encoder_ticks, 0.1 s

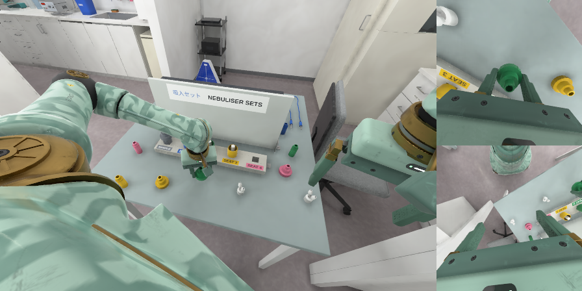R joints 125 23 -97 117 146 -99 114, 343 -48 330, 0 0 -100, -12 99 0, 110. L joints 78 69 -104 125 89 -83 134, 339 306 54, 1 1 -100, -76 65 0, 49. Torso joints 362. Base. Head 39 48. Camera 119 49 577, 52 42 -74, 63 -78 0
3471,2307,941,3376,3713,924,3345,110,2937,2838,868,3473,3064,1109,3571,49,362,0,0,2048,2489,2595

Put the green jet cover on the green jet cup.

3471,2307,941,3376,3713,924,3345,110,3004,2856,905,3434,3186,1047,3603,39,362,0,0,2048,2489,2595
